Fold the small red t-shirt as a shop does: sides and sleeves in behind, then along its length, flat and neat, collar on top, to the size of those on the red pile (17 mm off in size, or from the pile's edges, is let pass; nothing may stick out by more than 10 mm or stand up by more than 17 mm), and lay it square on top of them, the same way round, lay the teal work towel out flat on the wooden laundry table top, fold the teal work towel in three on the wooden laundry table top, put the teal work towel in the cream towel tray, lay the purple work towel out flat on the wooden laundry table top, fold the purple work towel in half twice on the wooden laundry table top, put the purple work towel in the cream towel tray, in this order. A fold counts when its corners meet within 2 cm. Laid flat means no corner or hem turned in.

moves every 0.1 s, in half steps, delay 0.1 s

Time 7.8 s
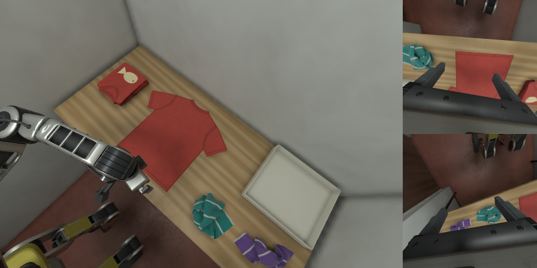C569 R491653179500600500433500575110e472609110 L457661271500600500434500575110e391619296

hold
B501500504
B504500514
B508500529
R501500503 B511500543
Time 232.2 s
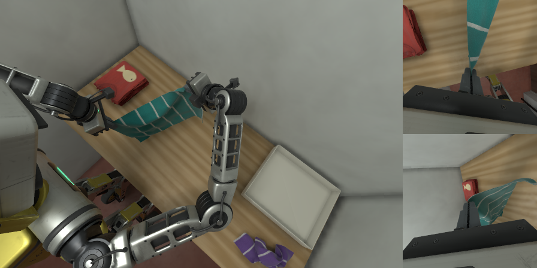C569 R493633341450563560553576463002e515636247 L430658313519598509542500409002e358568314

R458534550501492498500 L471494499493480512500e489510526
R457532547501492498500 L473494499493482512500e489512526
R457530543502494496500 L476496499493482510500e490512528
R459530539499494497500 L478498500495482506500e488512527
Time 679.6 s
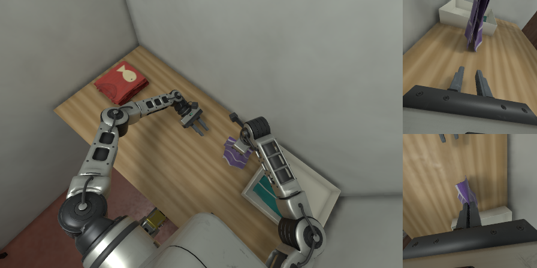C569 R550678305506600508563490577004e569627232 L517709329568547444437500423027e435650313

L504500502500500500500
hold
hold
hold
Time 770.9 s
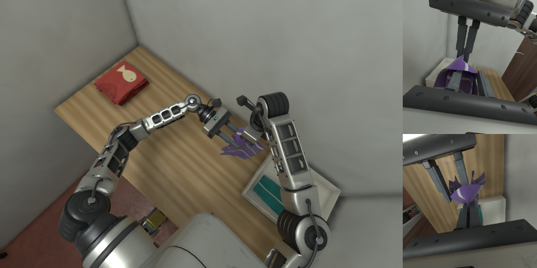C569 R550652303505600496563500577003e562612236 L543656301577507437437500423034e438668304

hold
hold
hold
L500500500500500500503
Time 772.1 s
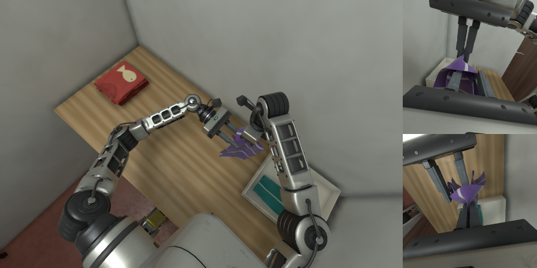C569 R550652303505600495563500577003e562612236 L543656301577507437437500423034e437667304

L501500498500500500503
hold
L500500500498500499497
hold
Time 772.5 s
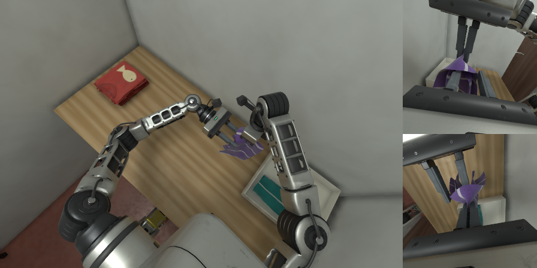C569 R550652303505600496563500577003e562612236 L543656301577507437437500422036e437668304

L501500498500502500500
hold
hold
L500500500
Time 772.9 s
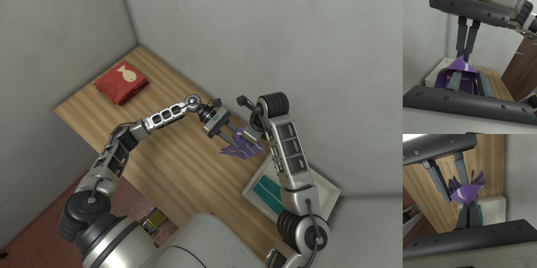C569 R550652303505600495563500577003e562612236 L543656301577507436436500423034e438668304

hold
hold
hold
L500500500500500500503
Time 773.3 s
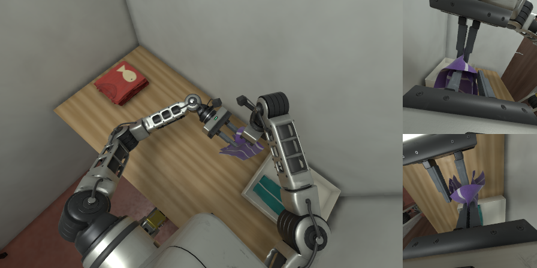C569 R550652303505600495563500577003e562612236 L543656301577506436436500423034e438668304

hold
hold
L501500498500500500497
hold
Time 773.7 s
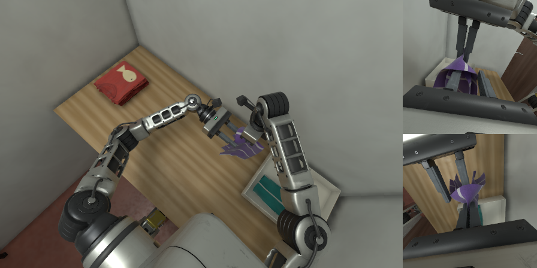C569 R550652303505600496563500577003e562612236 L543656301577507437436500423037e438668304

hold
hold
hold
hold
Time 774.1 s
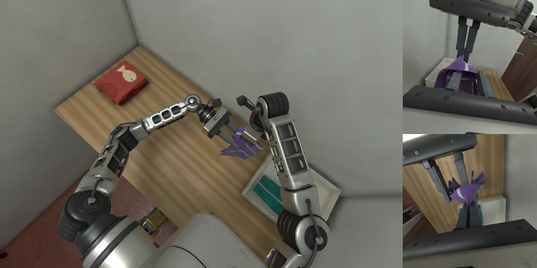C569 R550652303505600495563500577003e562612236 L543656301577507437437500423034e438668304

hold
hold
hold
hold
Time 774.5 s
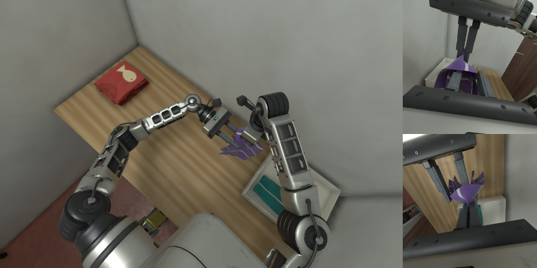C569 R550652303505600495563500577003e562612236 L543656301577507437437500423034e438668304

hold
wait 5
L499500502
L497500501
L496500503
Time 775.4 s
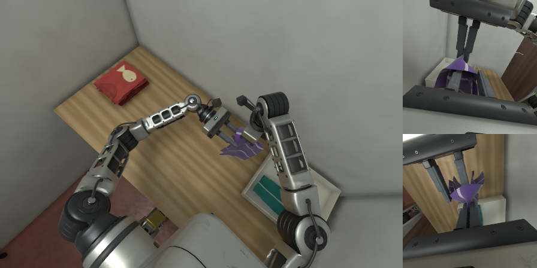C569 R550652303505600495563500577003e562612236 L543656301577507437436500423034e438668304

L495502502
L494502503
L495502502
L495502502
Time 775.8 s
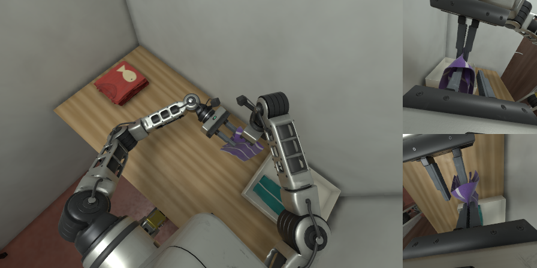C569 R550652303505600496563500577003e562612236 L542656302577507437436500423034e437668304

L493502501500500500503
L493500501
L494500499
L494500499
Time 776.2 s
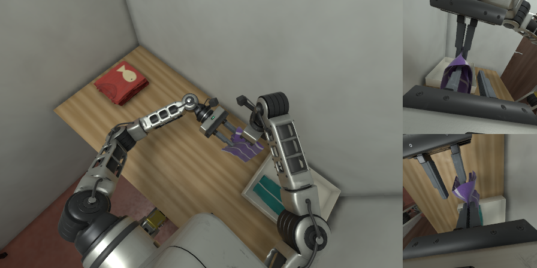C569 R550652303505600496563500577003e562612236 L540656302577506437436500423037e436668304

hold
L498500499
hold
hold
hold
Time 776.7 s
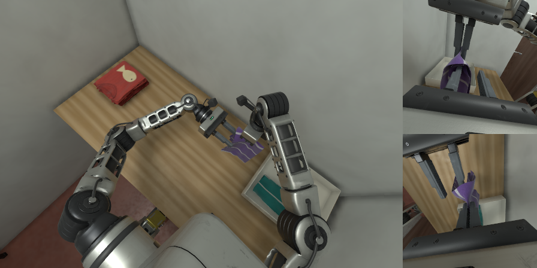C569 R550652303505600496563500577003e562612236 L540656301577507437436500423037e435668304

hold
hold
hold
hold
